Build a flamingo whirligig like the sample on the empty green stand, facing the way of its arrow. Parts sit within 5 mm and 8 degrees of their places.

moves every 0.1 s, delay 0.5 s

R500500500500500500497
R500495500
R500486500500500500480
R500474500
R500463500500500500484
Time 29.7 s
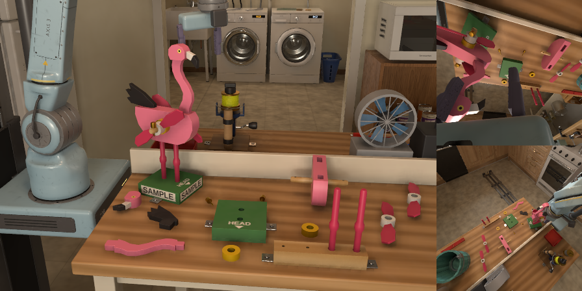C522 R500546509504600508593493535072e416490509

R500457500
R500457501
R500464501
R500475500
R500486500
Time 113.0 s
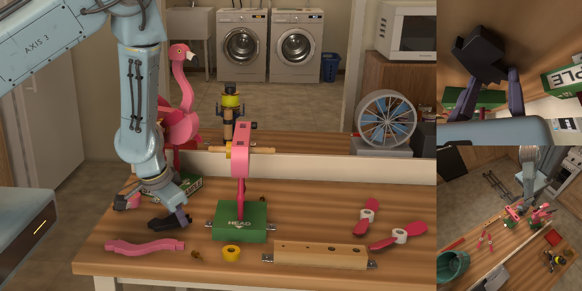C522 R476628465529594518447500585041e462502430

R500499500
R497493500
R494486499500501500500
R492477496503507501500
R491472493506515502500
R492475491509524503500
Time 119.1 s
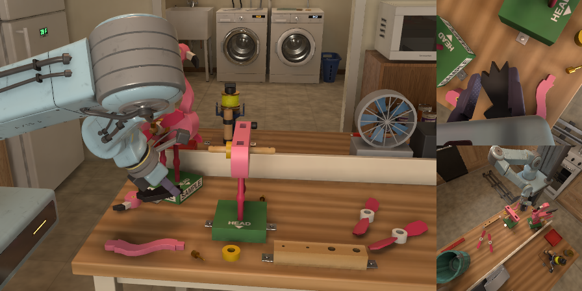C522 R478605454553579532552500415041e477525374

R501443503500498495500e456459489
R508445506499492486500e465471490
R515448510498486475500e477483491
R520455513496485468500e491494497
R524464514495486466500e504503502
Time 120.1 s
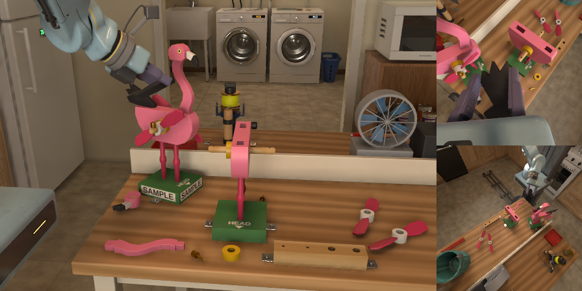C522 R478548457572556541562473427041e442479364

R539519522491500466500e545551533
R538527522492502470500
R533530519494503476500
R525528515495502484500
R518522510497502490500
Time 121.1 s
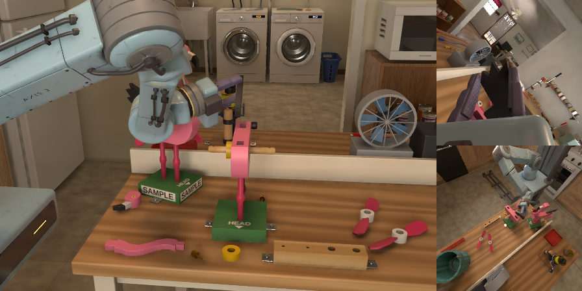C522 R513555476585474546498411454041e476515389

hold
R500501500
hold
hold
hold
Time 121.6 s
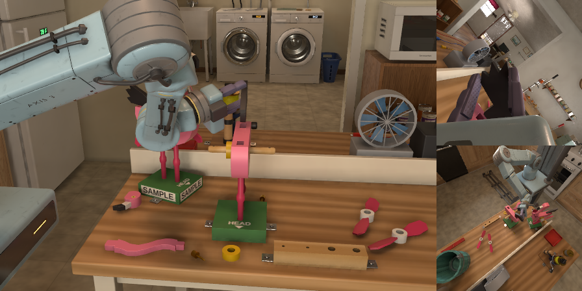C522 R515557477585472546495411455041e478519391

R500501500
R500503500
R500505500
R500506500499500500500
R499505500
R499505500
R500506500
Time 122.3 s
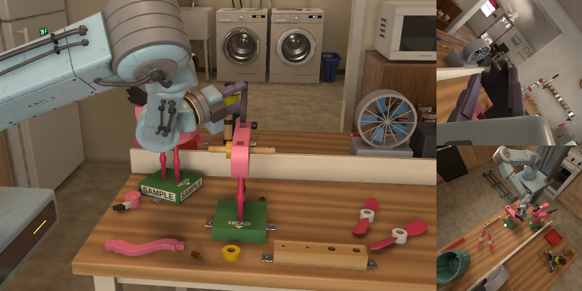C522 R515557477585472546495411455041e478519391

R501506500
R500505500
R500505500
R500505500
R500505500
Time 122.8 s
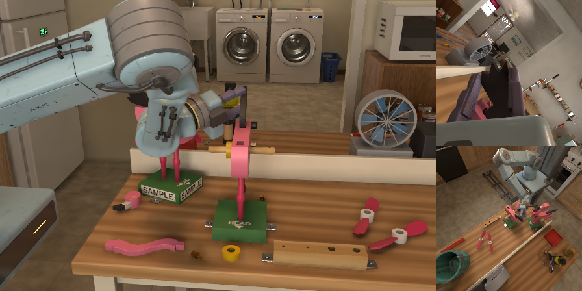C522 R514560477585473546495411455041e479522391

R499505500
R500505500
R500504500
hold
hold
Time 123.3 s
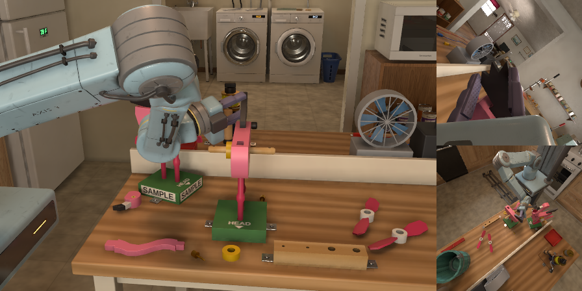C522 R515563477585473546495411455041e480524391

hold
R500500500500500500511
hold
hold
hold
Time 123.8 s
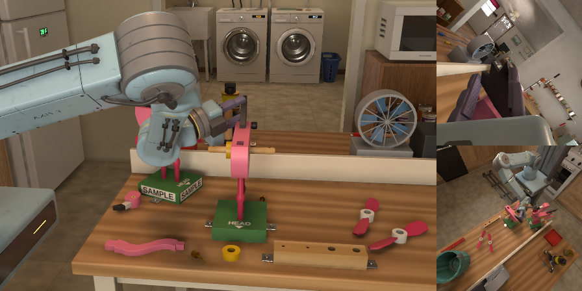C522 R514565477585472546495411455041e480526392

R496501498
R490502494
R485496488501500502500
R483485483503499506500e493484483
R486473476506499513500
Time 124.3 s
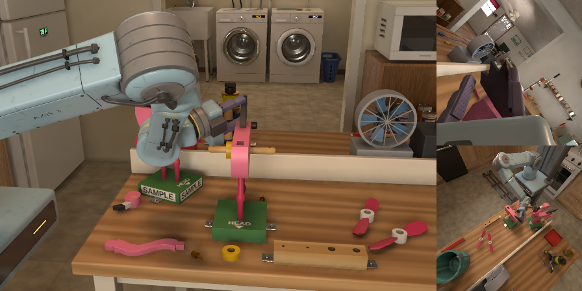C522 R514565477584472546495411455052e480526392

R493465470510498522500
R496474462514499530500
R496495455516501534500
R496517452516503534497
R497533453515505532500
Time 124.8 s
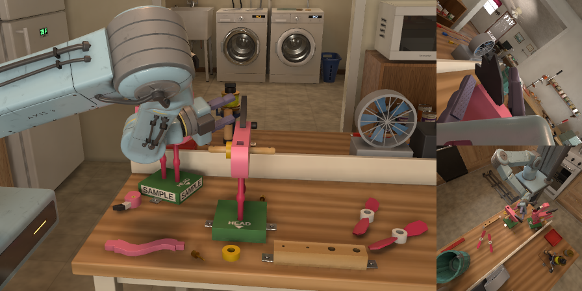C522 R508561471586477546502412453052e479524386

R497544459513507529500
R497550464512508525500
R497554468510508522500
R498555471508508520500
R498556475507508517500
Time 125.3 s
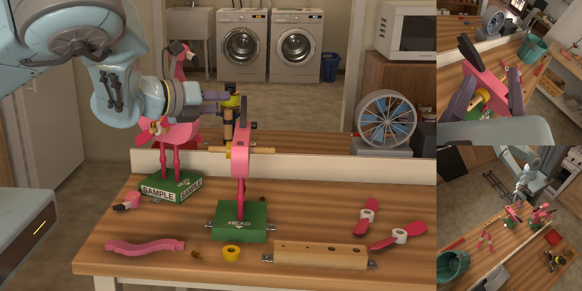C522 R505558448589516543544443431049e464505360

R498558478506508515500
R498559480505508514500
R497557484505507513500
R498549488504506510500
R499539491502505507500
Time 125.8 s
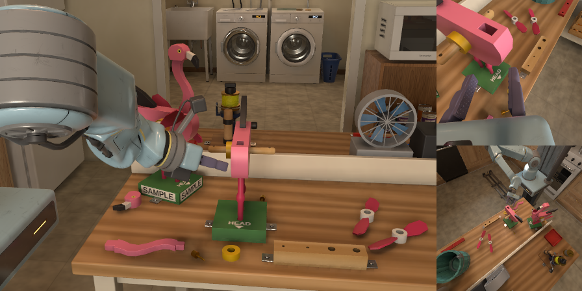C522 R503586430581545537550480416049e461520341

R499525495501503504500
R499511498
hold
hold
hold
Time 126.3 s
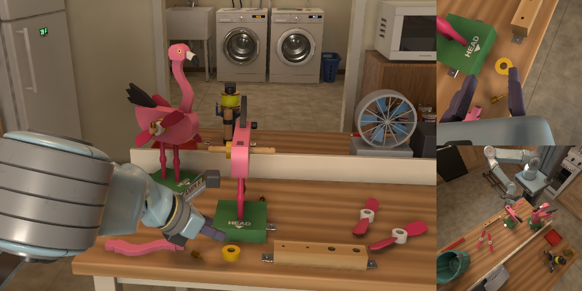C522 R502615421574560531540498409049e463544333

hold
hold
R500499500
R500498500
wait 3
R506506503
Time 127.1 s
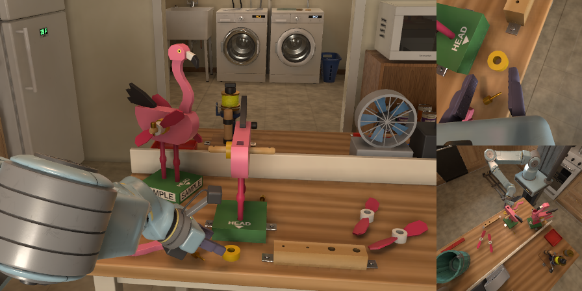C522 R502620420573561530539500408049e463550333

R512511505
R514513506501500501500
R512510505
R510509505
R509508504500500500490
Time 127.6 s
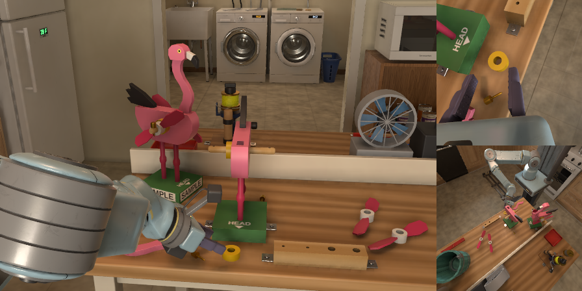C522 R502620420573561530539500408049e463549333

R505505504
R502503505
hold
hold
R500500500
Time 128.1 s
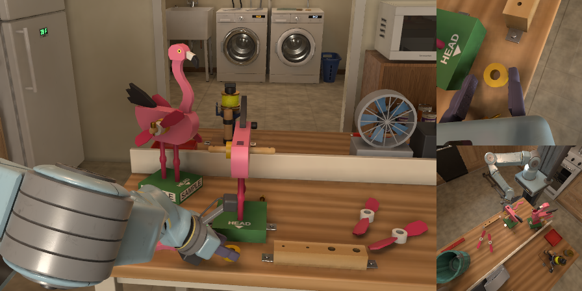C522 R509626423572562531539501408049e466554336

R500500500500499500483
hold
hold
hold
hold
hold
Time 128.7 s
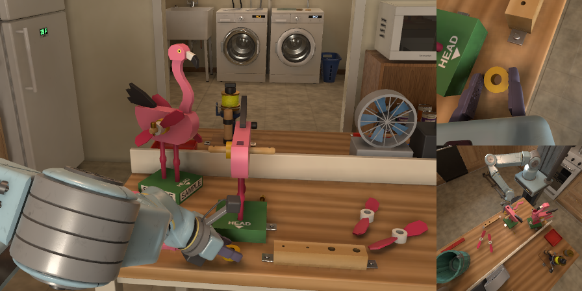C522 R510627425572562531539501408039e467555338

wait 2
R500489500
R502479499500500501500e497482496
R511474493503499506500e491471490
R521474487506497511500e487459489
R523476488507496513500
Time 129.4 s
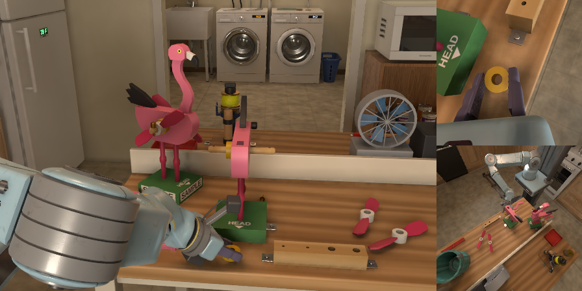C522 R510627425572562531540501408034e467555338

R519482494507496512500
R518486496506497512500
R517487496506497513500
R515487497506497513500
R513488500506497512500
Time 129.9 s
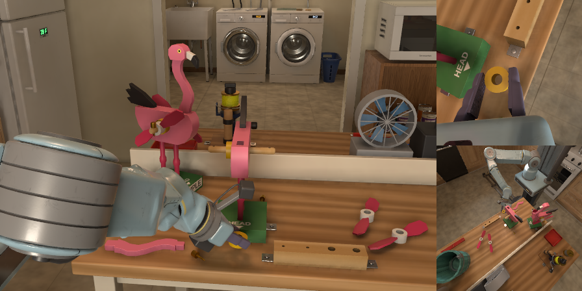C522 R514617422566566535541508409034e463543334

R511490503505498511500
R511490504504498510500
R510489503504498509500e504474553
R509489503504498510500e504486541
R508491502504498511500
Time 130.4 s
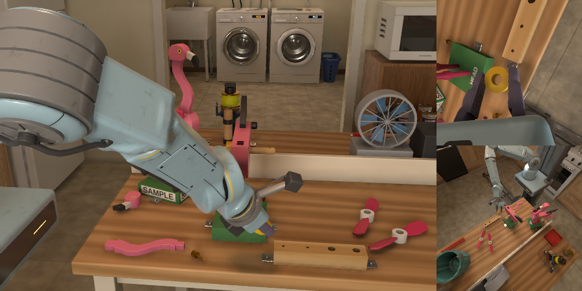C522 R524609419547575547542528414034e462518344

R509491504504498511500
R510489508504497515500
R512486513504496520500
R512484516505495522500
R509486517504495522500e517528510
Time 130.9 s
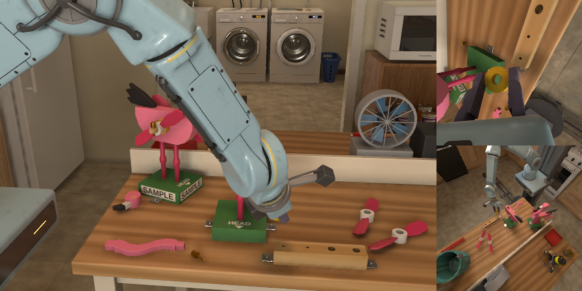C522 R530603420530577556539543419034e465501373

R506488520503495523500e517533503
R504488522503496523500e518537507
R503489524502496522500
R499492526501495520500
R495495529501495519500
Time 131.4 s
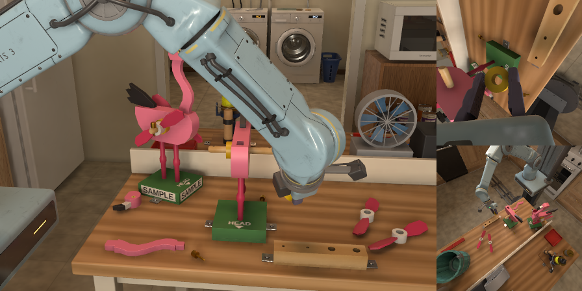C522 R536596425502577563528560425034e471505387

R494496530501495519500
R492498528501495517500
R490500525500496514500
R493500516500498508500
R497500506
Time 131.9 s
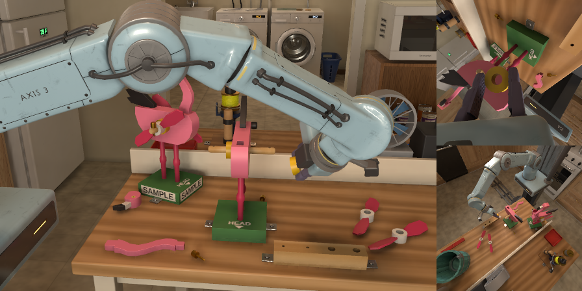C522 R538590437466568565507570429034e480525394

hold
hold
hold
R499500500
R496500500
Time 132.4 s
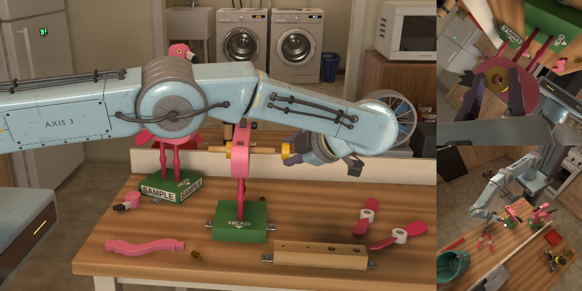C522 R534589451445556562492570429034e483543405

R494500500
R494499501
R495499501500499500500
R495500501
R495501501
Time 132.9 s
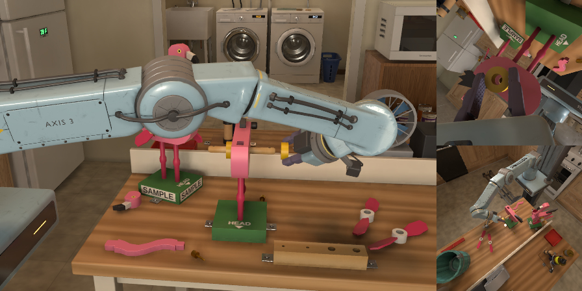C522 R534589451445556562492570429034e483542405

R494500500
R494500500
R494500500
R495500501
R495501500
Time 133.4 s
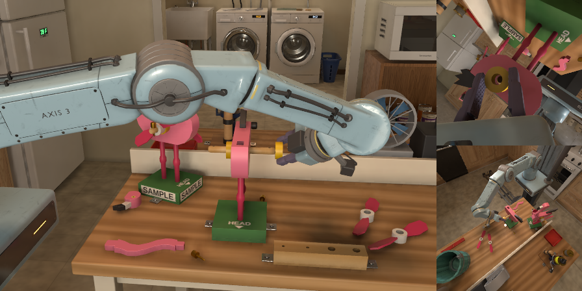C522 R531589451444556561493571429034e482536404

R495501501
R495499501
R494500500
R494500500
R495500500
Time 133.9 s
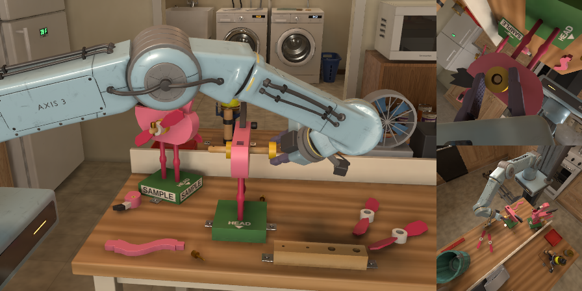C522 R527589451444556562493571429034e481531403

R495500501
R494500501
R494500500
R494500500
R495500500
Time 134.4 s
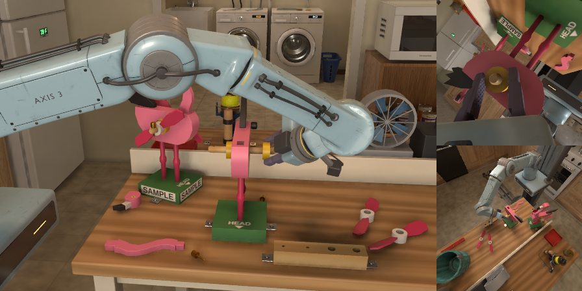C522 R524589452444556562493571429034e480527403

R495500501
R495500501
R495500500e499495496
R495500500
R497500500
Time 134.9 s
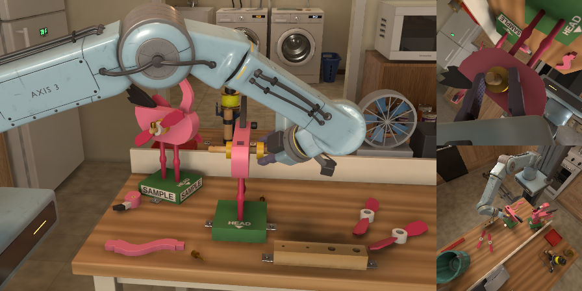C522 R521589452444556562493571430034e479524403

hold
hold
R499500500
R498500500500501500500
R497500500
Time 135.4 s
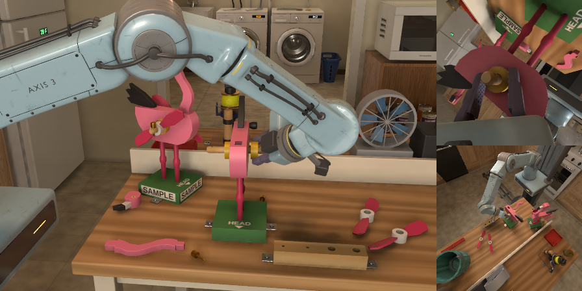C522 R519589452444556562493571430034e478521402

R496500500500501500500
R496500501
R497501501
hold
R501501500
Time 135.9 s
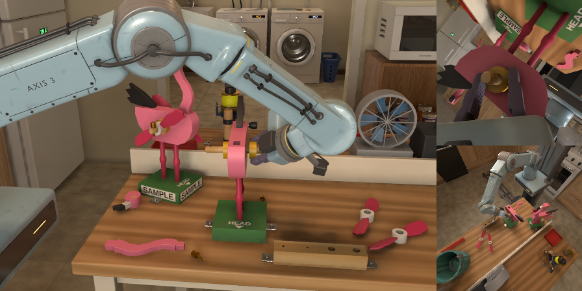C522 R518589452445556562492571430034e478520402

R503501500
R504501500
R504500500
R502500500
hold
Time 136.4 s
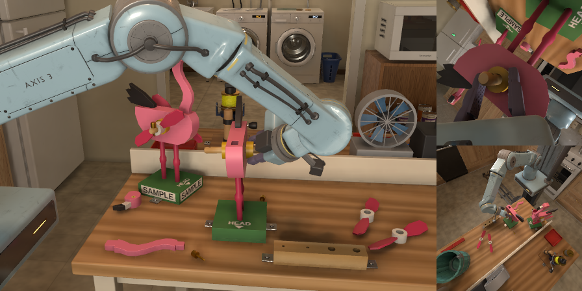C522 R517589453445556563492571430034e477518401

hold
hold
hold
R500500500500501500512
hold
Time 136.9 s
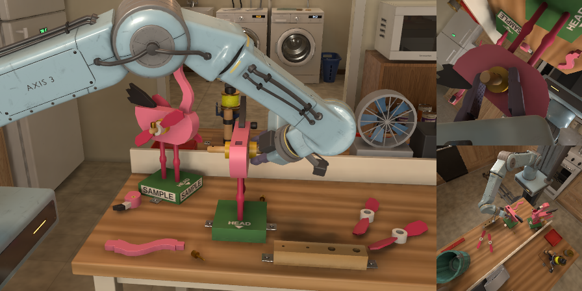C522 R518589452445556562492571430034e478520402

hold
hold
R501499499
R503498495
R507495490
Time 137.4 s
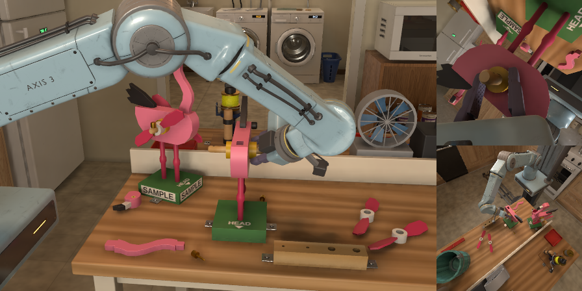C522 R518589452446556563491571430036e478519402

R511488486
R512480486500500500497
R507471492
R502468497
R500474500
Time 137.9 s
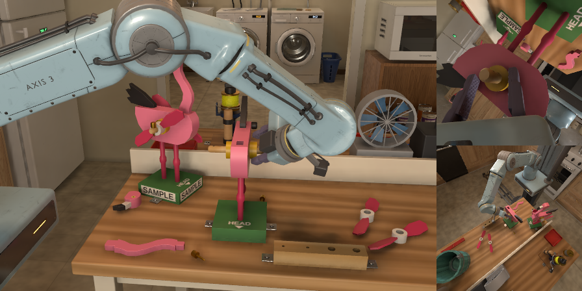C522 R519589452446556563491571430046e478519401

R500484500
R500492501
hold
R500500500
hold
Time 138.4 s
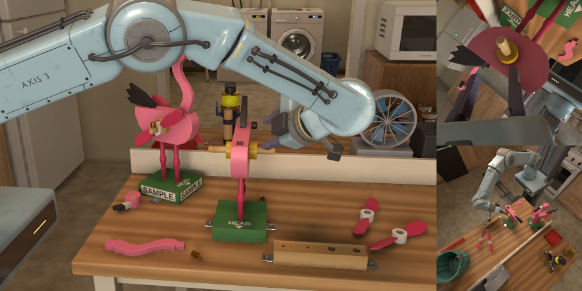C522 R523577446446556563491571430043e477516399

hold
hold
hold
B500502500
B500510500
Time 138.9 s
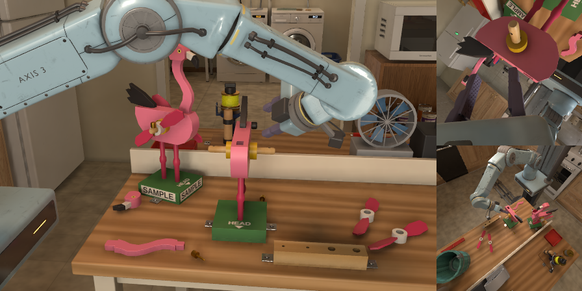C522 R523572447446556563491571430043e476514399

B500524500
B500538500
B500549500
B500553500
B500551499
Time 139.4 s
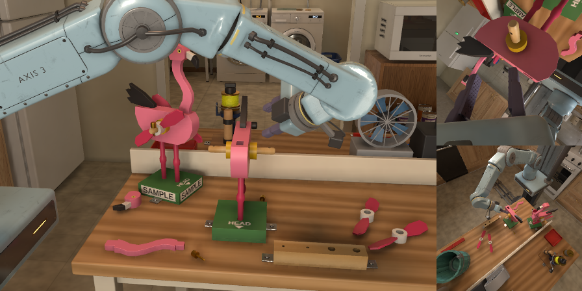C522 R523572447446556563491571430043e476514399

B500543499
B500531500
B500517500
hold
hold
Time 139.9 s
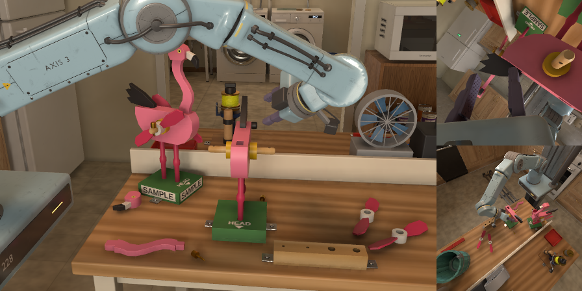C522 R525572468446556563491571430043e478514420

hold
hold
hold
hold
hold
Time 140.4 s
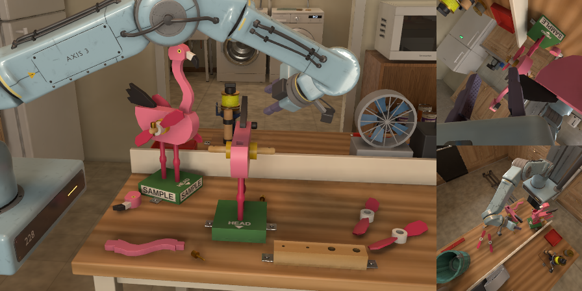C522 R527572482446556563491571430043e480514434

hold
hold
R508507498500502493500
R518516496501503484500
R528526492501504475500
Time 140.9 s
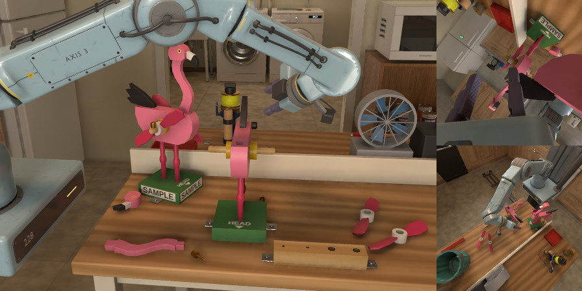C522 R527572481446556563491571430043e480514433

R536534488499505469500
R541539484497505467500
R543541481496504466500
R543541478494503466500
R543539476492503467500e505512485
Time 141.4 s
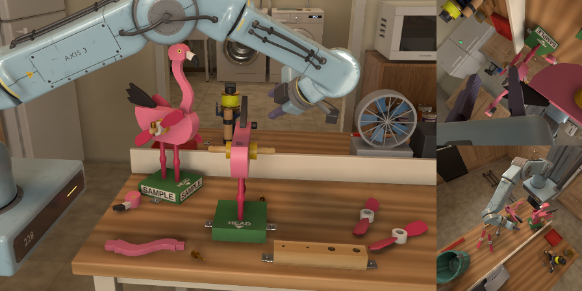C522 R531576480454561564498572430043e480514433

R543538475490503467500
R542537474489503468500
R539534473487503469500
R536532473486503471500
R527523479488503478500
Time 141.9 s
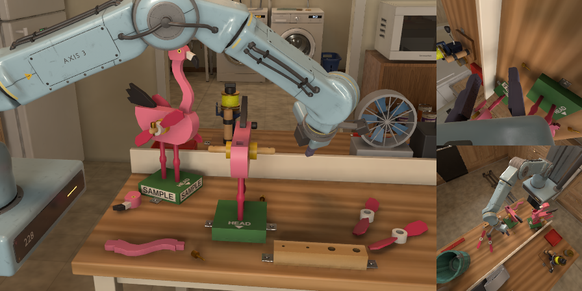C522 R552596471501579562533558425043e481516429

R518515485491503484500
R509507492495501491500
R503503497
hold
hold
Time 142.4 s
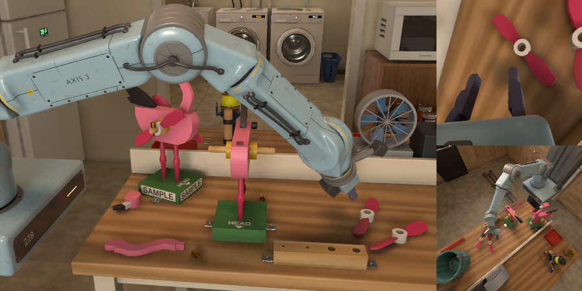C522 R574615457549576543551515415043e484528420

hold
hold
hold
R500501500
hold
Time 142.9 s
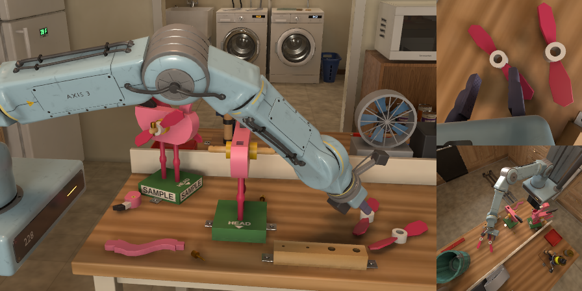C522 R579619453561571535550500413043e485533416

hold
hold
hold
hold
hold
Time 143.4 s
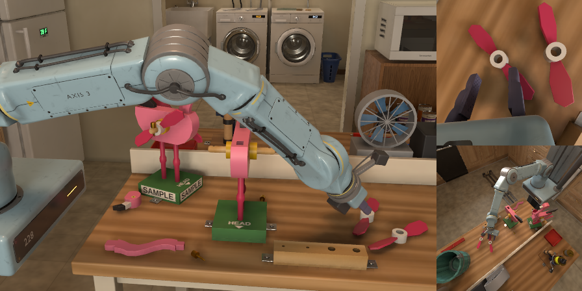C522 R579619453561571535550500413043e485533416

hold
R500501500
R505506503
R510511506
R511513507
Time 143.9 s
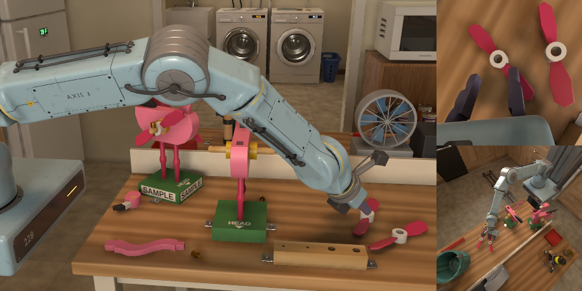C522 R579620453561571535550500413043e485533416

R510511505
R509510505
R507508505500501500490
R504505505
R501503504
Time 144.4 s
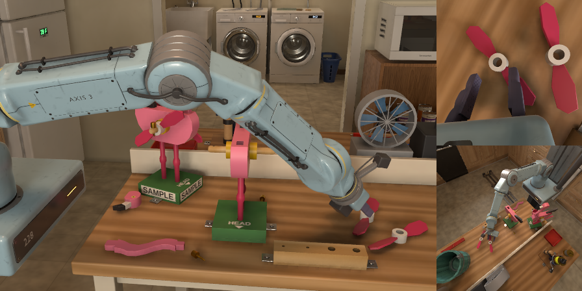C522 R581622454561571535550500414043e486537418

R500502503
hold
hold
R500500500500500500483
hold
